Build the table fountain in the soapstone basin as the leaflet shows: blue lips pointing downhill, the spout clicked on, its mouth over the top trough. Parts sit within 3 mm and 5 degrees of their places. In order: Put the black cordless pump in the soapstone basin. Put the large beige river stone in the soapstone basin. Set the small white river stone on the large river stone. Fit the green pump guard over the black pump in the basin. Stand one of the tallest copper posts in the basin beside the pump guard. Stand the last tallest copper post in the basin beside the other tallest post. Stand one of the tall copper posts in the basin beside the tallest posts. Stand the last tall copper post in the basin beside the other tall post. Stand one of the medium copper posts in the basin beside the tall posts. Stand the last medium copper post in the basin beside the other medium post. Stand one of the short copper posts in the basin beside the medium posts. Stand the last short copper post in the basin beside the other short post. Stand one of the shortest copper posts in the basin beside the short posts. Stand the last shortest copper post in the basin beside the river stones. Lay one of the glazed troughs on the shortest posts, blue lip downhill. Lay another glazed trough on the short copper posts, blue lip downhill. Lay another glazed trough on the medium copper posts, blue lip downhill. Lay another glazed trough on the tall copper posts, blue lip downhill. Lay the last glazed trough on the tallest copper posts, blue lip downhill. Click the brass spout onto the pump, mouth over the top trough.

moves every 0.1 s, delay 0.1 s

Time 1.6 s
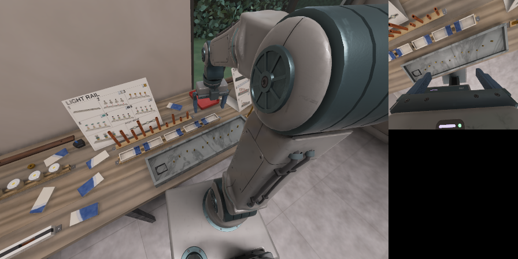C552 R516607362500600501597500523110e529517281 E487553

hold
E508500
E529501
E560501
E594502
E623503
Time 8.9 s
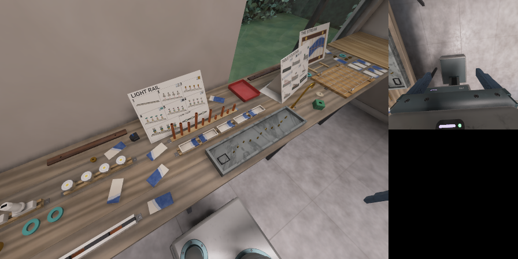C553 R628606256501600501550500413110e551517219 E560554

B429500499
B431500499
B435500499
B439500499
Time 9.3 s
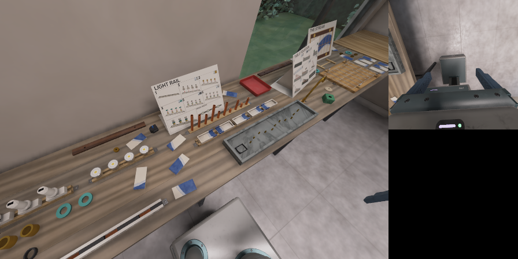C553 R628606256501600501550500413110e555517221 E560554

B444500499
B448500499
B454500499
B461500499
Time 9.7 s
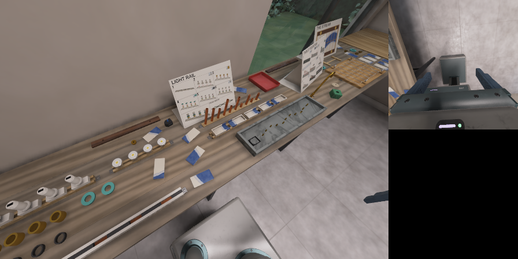C553 R628606256501600501550500413110e555517221 E560554

B468500500
B474500500
B481500500
B488500500
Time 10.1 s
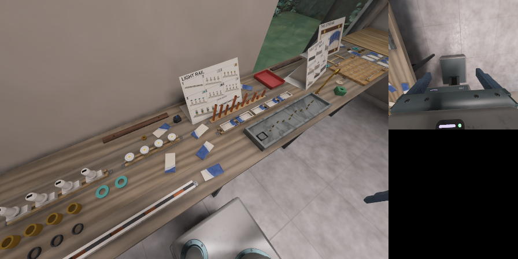C553 R628606256501600501550500413110e555517221 E560554

hold
B500500504
B501500511
B500500519
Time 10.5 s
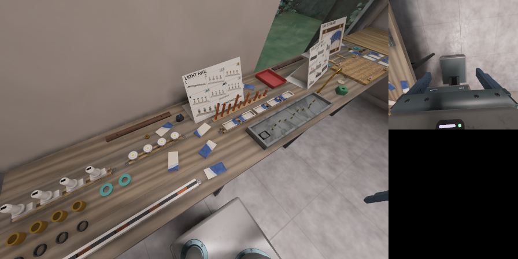C553 R628606256501600501550500413110e555517221 E560554

B500500527
B500500535
R500500501 B500500542
B500500548
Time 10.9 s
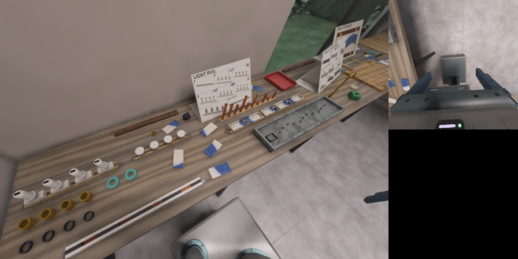C553 R628606256501600501550500413110e554517221 E560554

B500500554
B500500560
B500500566
B500500571
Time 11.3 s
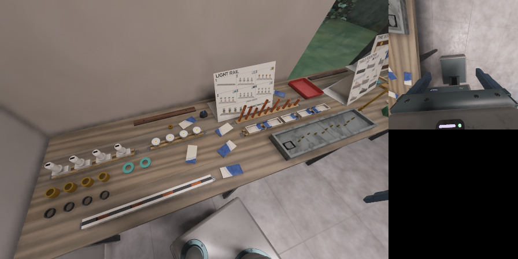C553 R628606257501600501550500413110e554517221 E560554

B500500575
B500500579
R500500501 B500500582
B500500585
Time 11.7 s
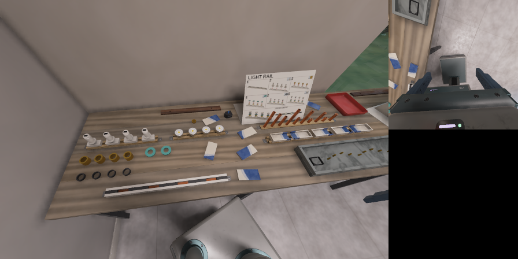C553 R628606257501600501550500413110e554517221 E560554

B500500586
B500500588
B500500588
B500500588
